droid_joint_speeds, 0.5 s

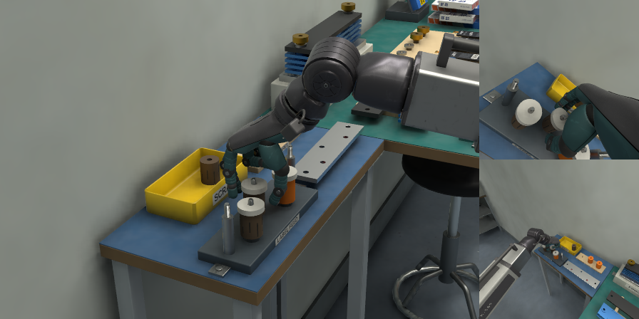R joints -30 100 74 -9 -64 15, 623 321 57, 0 0 -100, 96 28 0, 48, tips 14 16 122, 24 79 123, 6 79 123, -8 32 78, -18 32 70. Torso joints 465. Base. Camera -22 962 575, 65 -61 -45, -70 -71 -4

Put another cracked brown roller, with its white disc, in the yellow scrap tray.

[0.00, 0.00, 0.000, 0.00, 0.00, 0.00, 0.71, 0.000, 0.022, 0.000, 0.000, -0.021, 0.000, 0.000, -0.020, 0.000, 0.000, 0.000, 0.000, 0.000, 0.000, 0.000, 0.000, 0.000, 0.000, 0.000]
